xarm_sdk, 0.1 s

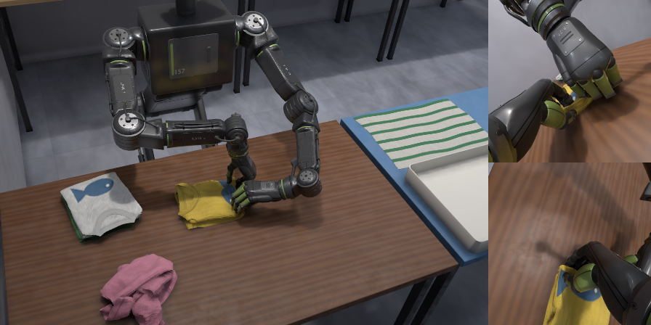R 409 31 21, -17 -44 -88, 30 83 -47, 6, tips 15 39 122, 21 60 124, 4 61 124, -12 59 122, -28 60 109. L 510 23 21, -17 -47 -87, 30 81 -50, 6, tips 16 -40 122, 21 -60 125, 4 -62 124, -13 -58 122, -28 -59 109. Base. Camera 1447 -396 1138, -67 30 -68, 36 93 6
right.set_servo_cartesian([409.0, 31.4, 20.8, -151.8, -0.5, 160.0])
right.set_gripper_position(57)
right.move_thumb(15.4, 38.9, 122.1)
right.move_index(21.0, 60.0, 124.2)
right.move_middle(3.6, 60.7, 124.0)
right.move_ring(-12.2, 58.7, 122.1)
right.move_little(-28.0, 60.0, 109.1)
left.set_servo_cartesian([509.9, 23.3, 20.6, -149.9, -0.1, 159.9])
left.set_gripper_position(52)
left.move_thumb(15.9, -39.9, 122.4)
left.move_index(21.2, -59.7, 125.1)
left.move_middle(4.0, -61.6, 124.2)
left.move_ring(-12.8, -57.9, 122.2)
left.move_little(-28.0, -59.2, 109.0)
base.move(0.0, 0.0, 0.0)

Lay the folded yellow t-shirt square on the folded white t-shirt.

right.set_servo_cartesian([408.5, 30.2, 23.7, -151.8, -0.5, 159.9])
right.set_gripper_position(0)
right.move_thumb(16.5, 44.5, 120.1)
right.move_index(20.8, 56.4, 123.2)
right.move_middle(3.7, 59.5, 123.5)
right.move_ring(-12.1, 58.0, 122.0)
right.move_little(-28.0, 60.0, 108.7)
left.set_servo_cartesian([509.8, 22.1, 24.4, -149.9, -0.1, 159.9])
left.set_gripper_position(0)
left.move_thumb(16.0, -45.8, 120.2)
left.move_index(20.8, -53.2, 123.1)
left.move_middle(4.0, -60.6, 123.6)
left.move_ring(-12.7, -57.1, 122.0)
base.move(0.0, 0.2, 0.0)
